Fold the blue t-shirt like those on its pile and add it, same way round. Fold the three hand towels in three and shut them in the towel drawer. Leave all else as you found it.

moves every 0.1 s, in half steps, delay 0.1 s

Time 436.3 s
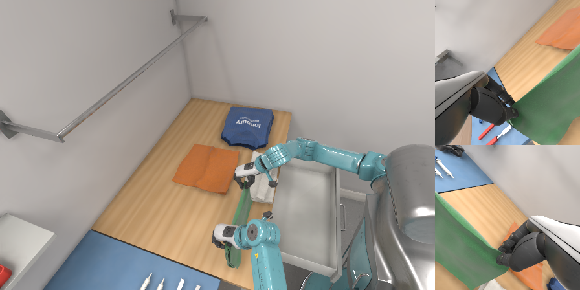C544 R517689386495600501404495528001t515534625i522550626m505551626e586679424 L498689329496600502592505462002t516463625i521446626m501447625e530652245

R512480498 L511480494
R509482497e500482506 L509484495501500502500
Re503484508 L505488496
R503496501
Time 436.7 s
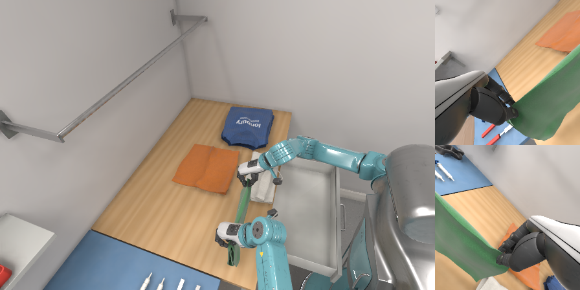C544 R519685385495600501404495528001t515534625i522550626m505551626e586676425 L500685328495600503592506462001t516463625i521446626m501447625e530651245

hold
hold
hold
hold
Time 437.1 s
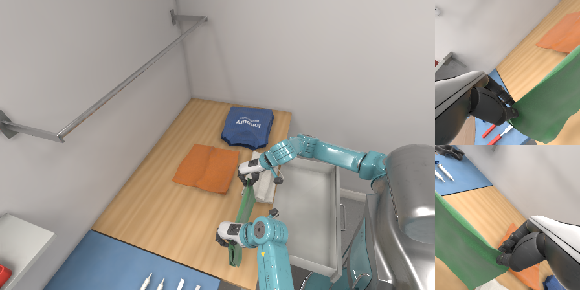C544 R519685385495600501404495528001t515534625i522550626m505551626e586675425 L500685328495600503592506462001t516463625i521446626m501447625e531650245

hold
hold
hold
hold
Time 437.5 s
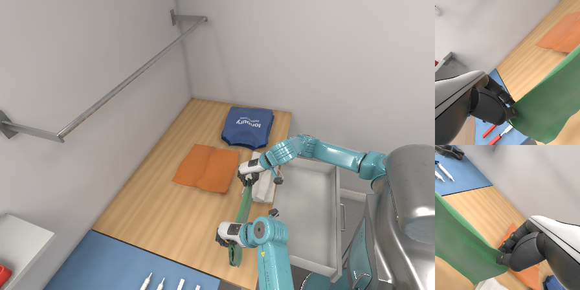C544 R519685385495600501404495528001t515534625i522550626m505551626e586675425 L500685328495600503592506462002t516463625i521446626m501447625e531650245

hold
hold
hold
hold
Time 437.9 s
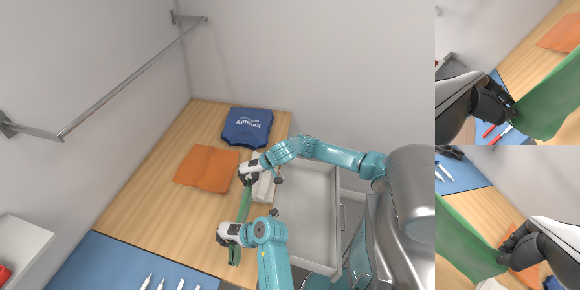C544 R519685385495600501404495528001t515534625i522550626m505551626e586675425 L500685328495600503592506462001t516463625i521446626m501447625e531650245

hold
hold
hold
hold
